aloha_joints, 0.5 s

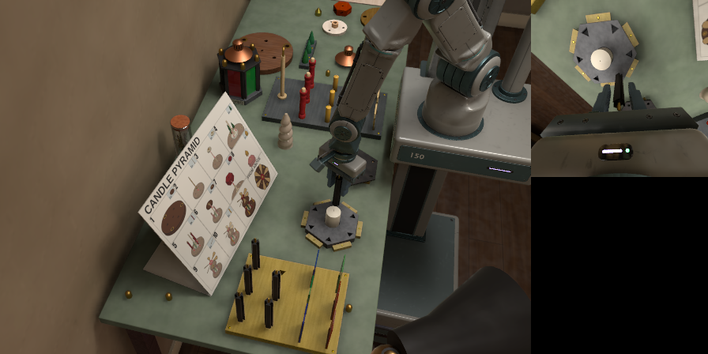R joints 36 34 -16 140 49 12 -67, 265 -247 94, 0 0 -100, -51 -86 0, 32. Torso joints 610. Base. Camera 1154 -212 1145, -63 -16 -76, -24 97 0
[0.622, 0.591, -0.280, 2.437, 0.856, 0.204, -1.170, 0.29, 0.610, 0.000, 0.000, 0.000]

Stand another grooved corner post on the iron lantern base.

[0.301, 0.455, -0.634, 2.395, 0.634, 0.453, -0.938, 0.29, 0.610, 0.000, 0.000, 0.000]
